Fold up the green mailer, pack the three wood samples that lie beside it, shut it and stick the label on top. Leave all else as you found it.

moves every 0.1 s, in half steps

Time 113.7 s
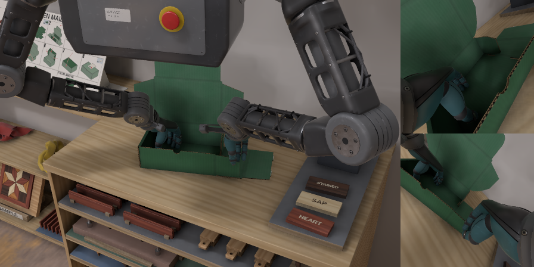C533 R515699530502600497511503599001t516540623i521555625m504557625r488558621e566619440 L467715571499600501441500419063t515492625i521414625m504414625r488413622e373627528

R498500500t500501500i500499499m500499500
Rt500498501i500502500m500499500
hold
Lm499499500
hold
L498504498
L498508500
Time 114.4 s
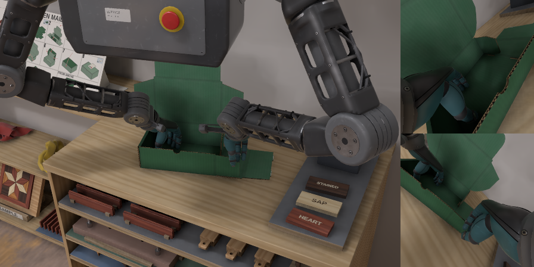C533 R515699530503600497511503599005t515537624i521557625m504557625r488558621e566620440 L467715571499600501441500419063t515492625i521414625m504414625r488413622e373627528

L498514500
L498520498
L496522497m500498501
R500500500 L496522497m500497501
Li500497501
Lt500498500i500496501m500496501
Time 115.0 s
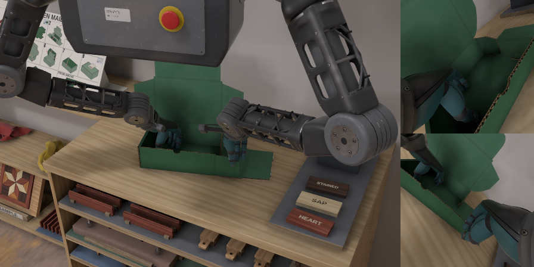C533 R515699530502600497511503599005t515537624i521557625m504557625r488558621e565620440 L467715571500600501441501419063t515494624i521417625m504416625r488413622e374627528

Lt501497500m501495502
R502504500 L495524495i501495500m501495501
R506522503502500502500 L495526495i501494500m501495501
R511540511504500503500 Lt501496500m500494501
R518532532504498503500 Li500494500
